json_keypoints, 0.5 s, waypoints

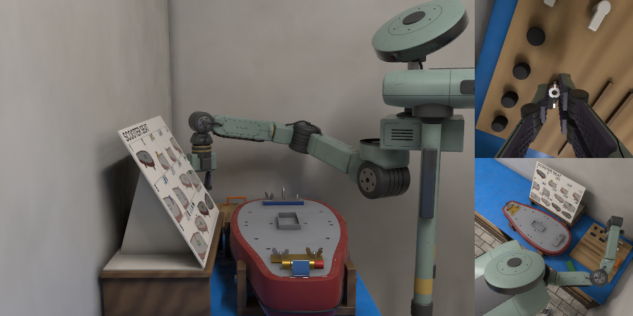R 790 12 78, 1 0 -100, -68 -73 -1, 11. Base. Camera 62 1453 451, 38 -91 -15, -92 -38 -2
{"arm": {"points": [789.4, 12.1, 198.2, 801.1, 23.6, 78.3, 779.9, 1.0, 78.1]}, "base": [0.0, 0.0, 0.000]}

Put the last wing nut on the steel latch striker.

{"arm": {"points": [729.9, 36.8, 228.3, 730.6, 46.9, 108.3, 728.7, 26.7, 108.3]}, "base": [-0.1, 0.1, 0.000]}
